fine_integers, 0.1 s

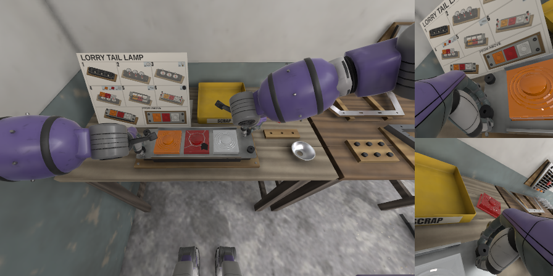R 470 -155 58, 0 0 -100, 71 -70 0, 18, tips 13 30 124, 23 63 125, 6 64 125, -10 43 56. L 386 238 58, -1 -2 -100, -89 -46 1, 18, tips 15 -30 124, 23 -64 125, 6 -62 124, -10 -43 56. Base. Head 0 54. Camera 112 0 512, 58 0 -81, 0 -100 0
47041,-15528,5831,28964,12135,-11,1836,1324,2995,12422,2313,6262,12517,574,6400,12475,-1014,4269,5576,38625,23793,5757,26703,-16222,29,1843,1489,-2956,12373,2347,-6390,12500,633,-6209,12385,-1011,-4262,5575,0,0,0,-9,9485

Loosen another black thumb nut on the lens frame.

47053,-15425,5812,25065,19048,46,362,1446,4980,11792,2159,5204,12187,619,5417,12040,-1012,4272,5568,38661,23718,5760,30105,-8933,-44,386,1850,-4991,11672,2196,-5254,12088,604,-5436,12076,-1009,-4266,5568,15,-13,-1,-5,9457
